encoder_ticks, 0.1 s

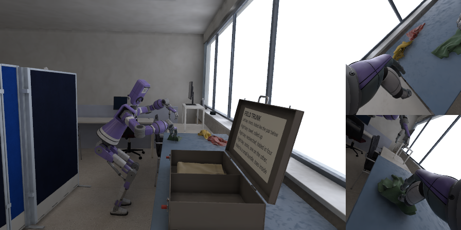R joints 89 58 -52 104 106 -51 -39, 540 -133 54, 14 32 -94, 35 87 35, 3, tips 19 41 123, 25 59 126, 4 58 125, -13 54 122. L joints 118 68 -59 109 83 -79 20, 540 270 173, 0 -1 -100, -94 34 0, 49, tips 15 -15 125, 21 -79 126, 4 -79 125, -13 -80 122. Torso joints 283. Base. Camera 487 -2355 543, 2 99 -12, 100 -2 3
3062,2711,1459,3230,3257,1465,1604,3,19,41,123,25,59,126,4,58,125,-13,54,122,3393,2820,1377,3287,2990,1146,2280,49,15,-15,125,21,-79,126,4,-79,125,-13,-80,122,283,0,0,2048

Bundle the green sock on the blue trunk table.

3041,2724,1467,3240,3276,1464,1573,0,20,74,105,20,37,116,5,47,120,-12,53,122,3393,2819,1377,3287,2990,1146,2280,49,15,-15,125,21,-79,126,4,-79,125,-13,-80,122,283,0,0,2048
